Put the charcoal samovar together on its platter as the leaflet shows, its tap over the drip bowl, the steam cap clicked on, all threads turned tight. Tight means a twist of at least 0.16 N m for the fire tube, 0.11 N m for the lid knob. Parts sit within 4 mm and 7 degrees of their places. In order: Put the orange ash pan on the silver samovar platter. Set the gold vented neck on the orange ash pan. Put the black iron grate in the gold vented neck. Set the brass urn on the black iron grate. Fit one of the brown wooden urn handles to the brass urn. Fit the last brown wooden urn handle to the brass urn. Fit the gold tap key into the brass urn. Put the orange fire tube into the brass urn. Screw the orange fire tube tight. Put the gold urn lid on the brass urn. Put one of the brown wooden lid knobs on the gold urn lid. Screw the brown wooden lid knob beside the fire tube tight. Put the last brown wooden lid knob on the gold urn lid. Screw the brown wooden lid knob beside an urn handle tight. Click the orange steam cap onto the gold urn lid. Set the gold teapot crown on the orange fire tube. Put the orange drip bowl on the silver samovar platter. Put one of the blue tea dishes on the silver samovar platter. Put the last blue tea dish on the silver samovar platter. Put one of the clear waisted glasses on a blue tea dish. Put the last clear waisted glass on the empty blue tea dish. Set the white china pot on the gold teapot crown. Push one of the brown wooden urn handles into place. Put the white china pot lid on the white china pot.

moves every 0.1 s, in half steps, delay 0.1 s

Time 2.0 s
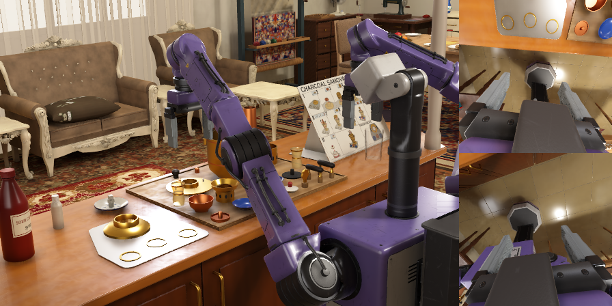C517 R581608663500600500579500561094e653596651 L472611642500600500579500561094e505599578

hold
R500496500 L500496500e500496500
R500488500e500488500 L500486500e500488500
R500474500e500474500 L500472500e500474500
R500458498e500458500 L500456500e500460502
R500442498e498444496 L500442500e499454508
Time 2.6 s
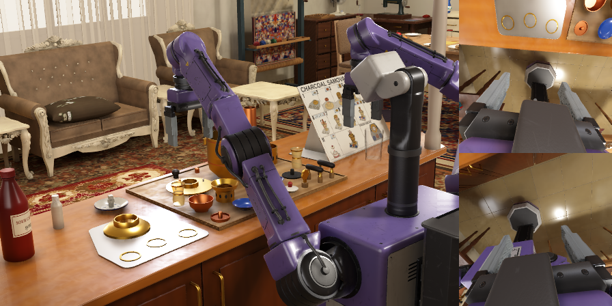C517 R581607663500600500579500561094e653594651 L472609642500600500579500561094e505598578

R500428498e495432490 L500428500e499454512
R500426500e497430490 L500426500e499448510
R500428500e497432492 L500428500e498444506
R500434500e500436498 L500434500e498440502
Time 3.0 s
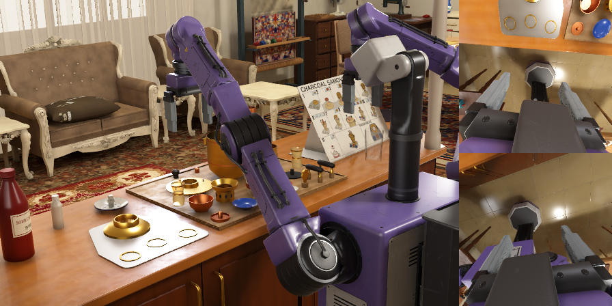C517 R581597663500600500579500561094e652584650 L472599642500600500579500561094e505590579

R500434500e500436498 L500434500e500438500
R500436500e500438500 L500436500e500438500
R500436500e500436500 L498434500e500438500
R500436500e500438500 L500434500e500438500
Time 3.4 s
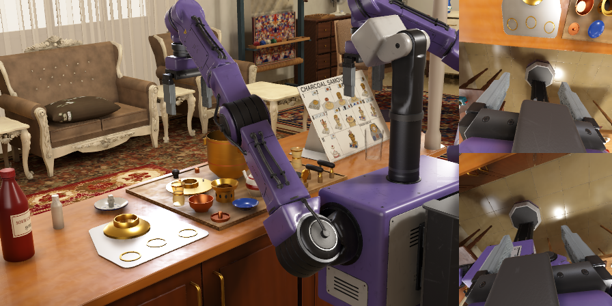C517 R581587663500600500579500561094e652574650 L472589642500600500579500561094e505581579

R500436500e500438500 L500436502e500438500
R500436500e500438500 L500436502e498438500
R500438500e500438502 L500438502e498438500
R500440500e502440504 L498440500e498436496
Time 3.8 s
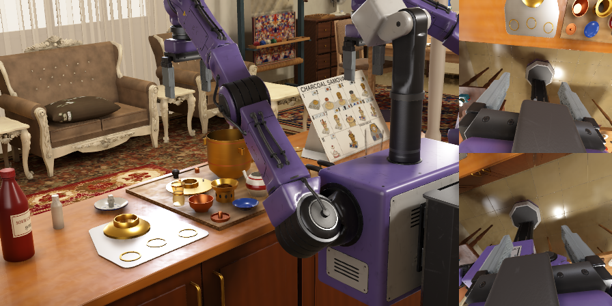C517 R581577663500600500579500561094e652564650 L472579642500600500579500561094e505571580

R500448500e505446510 L498446500e501426488
R500460500e505458510 L500460500e501436486
L500474500e503458490
hold
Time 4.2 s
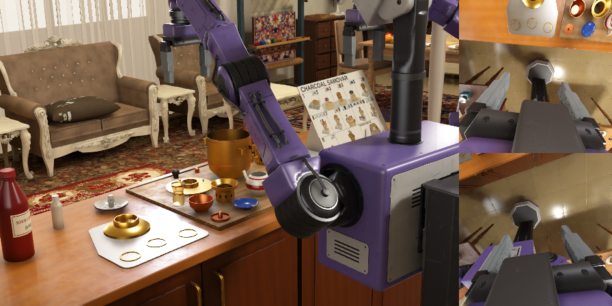C517 R581568663500600500579500561094e652555651 L472571642500600500579500561094e505560579

R500496500
hold
hold
hold
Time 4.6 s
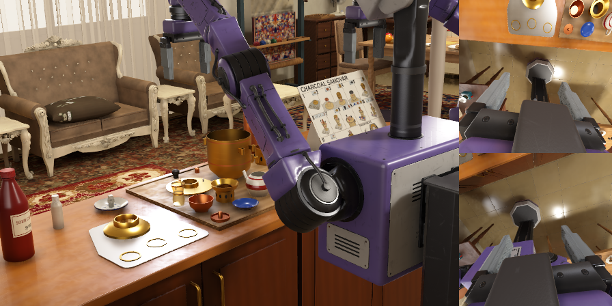C517 R581567663500600500579500561094e653554651 L472569642500600500579500561094e505558578

hold
R500502500498500500500
R496512500494500496500
R488528503485498493500e486498503
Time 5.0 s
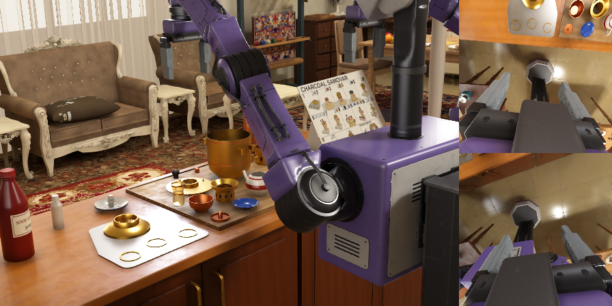C517 R581567663500600500579500561094e653554651 L472569642500600500579500561094e505558578

R478548506475498488500e478494504
R471566508467500486500e468492506
R465584513457502485500e461492509
R461600517451504486500e453494512
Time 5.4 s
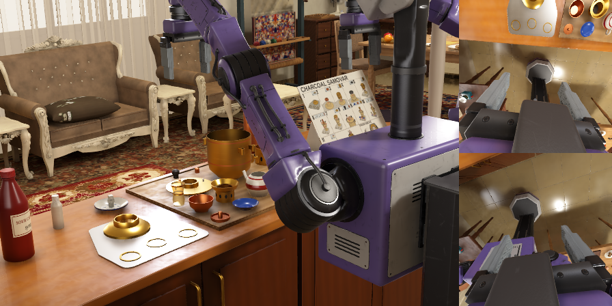C517 R578573663505599489579503562094e650553652 L472569642500600500579500561094e505558578

R460616523445508486500e445494512
R460628531445516490500e439496513
R463640543448524496500e435498513
R470650558456530501500e433502513
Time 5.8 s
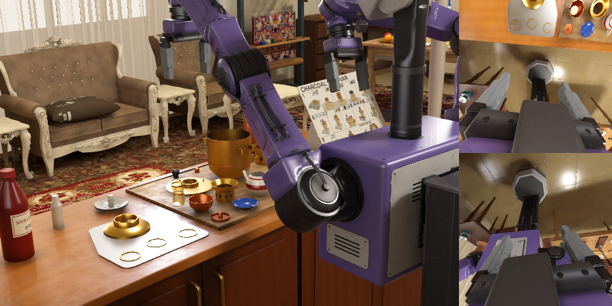C517 R572589666512592462581513557094e642552654 L472569642500600500579500561094e505558578

R484658575466536507500e431504513
R499662594481542508500e431506511
R521662613495544510500e431508509
R544656629511544509500e430510507
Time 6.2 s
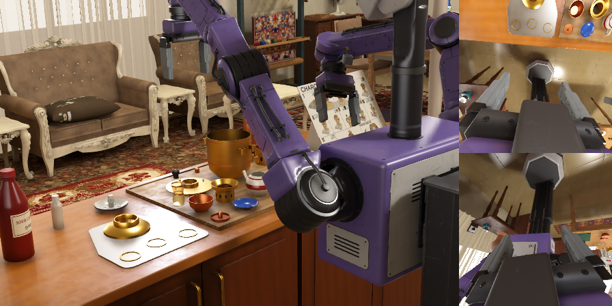C517 R568613676503581441589525538094e631553656 L472569642500600500579500561094e505558578

R571644641527540506500e432510505
R594626649540534501500e436510501
R614604652550528496500e438510499
R628576651555520490500e442510496
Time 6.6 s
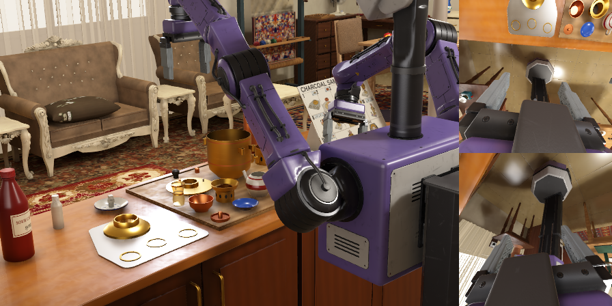C517 R576637697487585449595526519094e620555658 L472569642500600500579500561094e505558578

R633548642557512486500e445510494
R630524630557506482500e451510494
R619504613553502480500e457508491
R604492594544500479500e463508493
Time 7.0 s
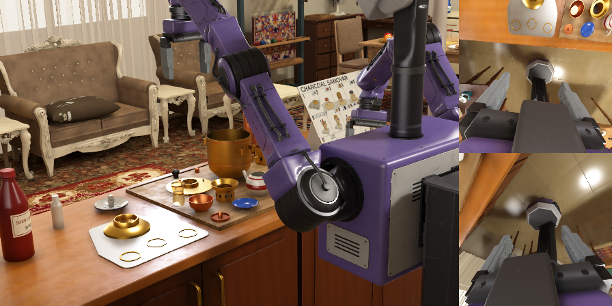C517 R596647719488596476597516516094e612557658 L472569642500600500579500561094e505558578

R584484572537498481500e469506494
R560484550525498486500e478504496
R534488529515498491500e486502495
hold
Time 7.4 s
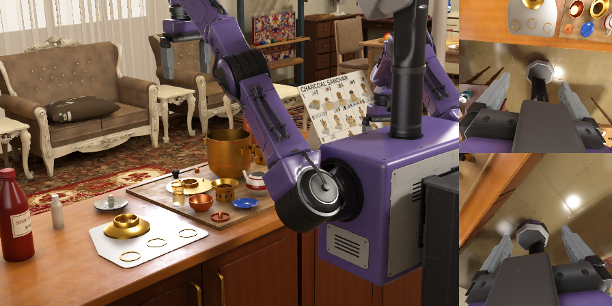C517 R610645732498600497598503519094e607558657 L472569642500600500579500561094e505558578

hold
hold
R500500500
hold
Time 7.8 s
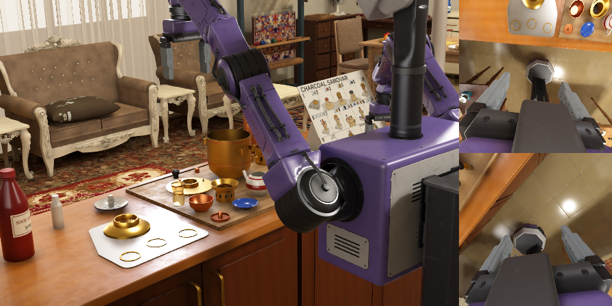C517 R612645734500600500598500519094e606558656 L472569642500600500579500561094e505558578

R504500498
R515500483500502500500
R529498466500506500460
R552498440500514500460
R572496418500518500460
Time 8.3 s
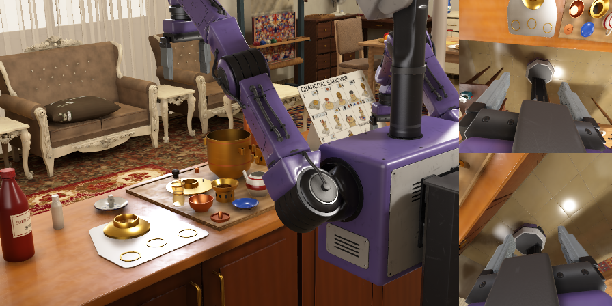C517 R615645732500600500598500518067e607557655 L472569642500600500579500561094e505558578

R591496399500522500474
R598496388500524500500e515450435
R602496386500526500500e515454435
R603498384500526500500e515460437 L500500500
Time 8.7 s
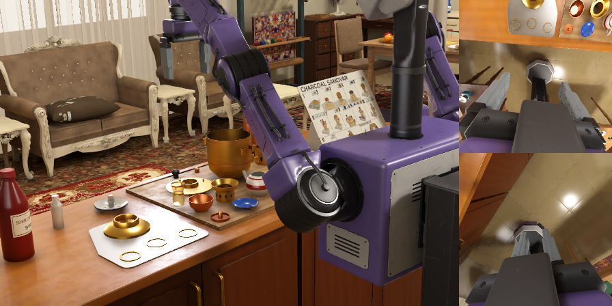C517 R628644717500600500600500506028e609550647 L472569642500600500579500561094e505558578

R601498384498526500500
R603498384498526500500e510474447
R603498384498526500500e489486461
R603498384498526498500e478494470
